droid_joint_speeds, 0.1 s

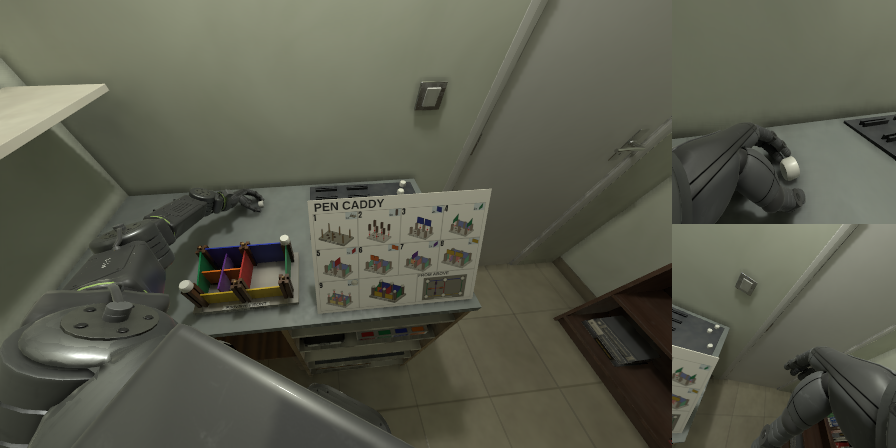R joints -22 134 46 93 111 -69 35, 525 -265 486, 0 0 -100, 100 0 0, 81, tips 13 -11 103, 18 89 104, 3 90 105, -10 90 102, -24 88 86. L joints 37 58 -49 39 143 -37 -26, 570 530 17, 34 -62 -71, -88 -48 0, 41, tips 12 -13 105, 20 -66 106, 5 -66 105, -8 -33 55, -18 -33 50. Torso joints 851. Base. Head 23 49. Camera 126 32 598, 61 26 -75, 39 -92 0

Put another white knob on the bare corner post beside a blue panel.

[0.00, 0.00, 0.00, 0.00, 0.00, 0.00, 0.00, 0.00, 0.000, 0.000, 0.000, 0.000, 0.000, 0.000, 0.000, 0.000, 0.000, 0.000, 0.000, 0.000, 0.000, 0.000, 0.000, -0.15, 0.16, -0.08, 0.42, -0.02, 0.55, 0.41, 0.62, 0.000, 0.000, 0.000, 0.000, 0.000, 0.000, 0.000, 0.000, 0.000, 0.000, 0.000, 0.000, 0.000, 0.000, 0.000, 0.000, 0.000, 0.000, 0.00, 0.00, 0.00]
